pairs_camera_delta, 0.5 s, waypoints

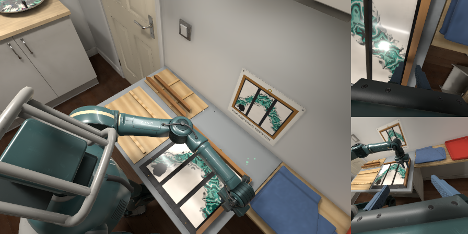R 68 501 449, 47 -36 81, 81 54 -23, 110. L 212 361 819, -3 53 85, 65 65 -39, 31. Base. Camera 958, -1 -56 -83

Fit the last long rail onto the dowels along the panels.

R: position x=+0 y=+0 z=+0 | L: position x=+0 y=-17 z=-25 rotation rx=+0.1 ry=+0.0 rz=+0.1 | base forward=+0 left=+0 turn_left=+0.0
